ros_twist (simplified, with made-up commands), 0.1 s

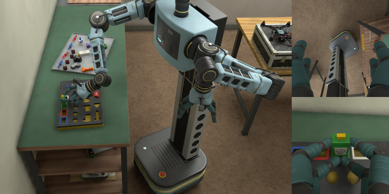R 598 -139 924, 79 -32 -53, -36 -93 2, 26, tips 18 -20 131, 19 23 131, -19 7 126, -19 -7 126. L 235 422 1173, 0 0 -100, 80 -60 0, 112, tips 19 66 131, 19 -66 131, -19 -66 131, -19 66 131. Base. Camera 821 1028 2046, -36 -62 -70, -88 48 3

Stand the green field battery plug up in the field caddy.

right_twist: {linear: {x: -0.001, y: 0.002, z: -0.023}, angular: {x: 0.00, y: 0.00, z: 0.00}}
right_gripper: {position: 0.011}
right_thumb: {thumb_x: 0.000, thumb_y: 0.000, thumb_z: 0.000}
right_index: {index_x: 0.000, index_y: 0.000, index_z: 0.000}
right_middle: {middle_x: 0.000, middle_y: 0.000, middle_z: 0.000}
right_ring: {ring_x: 0.000, ring_y: 0.000, ring_z: 0.000}
left_twist: {linear: {x: 0.000, y: 0.000, z: 0.000}, angular: {x: 0.00, y: 0.00, z: 0.00}}
left_gripper: {position: 0.112}
left_thumb: {thumb_x: 0.000, thumb_y: 0.000, thumb_z: 0.000}
left_index: {index_x: 0.000, index_y: 0.000, index_z: 0.000}
left_middle: {middle_x: 0.000, middle_y: 0.000, middle_z: 0.000}
left_ring: {ring_x: 0.000, ring_y: 0.000, ring_z: 0.000}
cmd_vel: {linear: {x: 0.000, y: 0.000}, angular: {z: 0.00}}
